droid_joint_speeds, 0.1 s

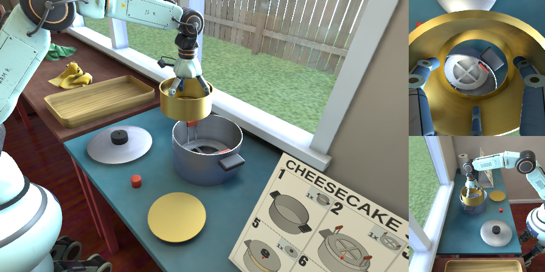R joints 34 28 70 5 75 -20, 476 -309 247, 1 0 -100, 97 -26 1, 142, tips 0 -80 144, 70 39 146, -68 38 147. Torso joints 274. Base. Camera -197 -688 646, 74 33 -59, 45 -89 6

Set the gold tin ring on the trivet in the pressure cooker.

[0.33, 0.28, -0.20, 0.04, -0.05, -0.35, 0.00, 0.000, 0.000, 0.000, 0.000, 0.000, 0.000, 0.000, 0.000, 0.000, 0.000, 0.000, 0.000, 0.00]
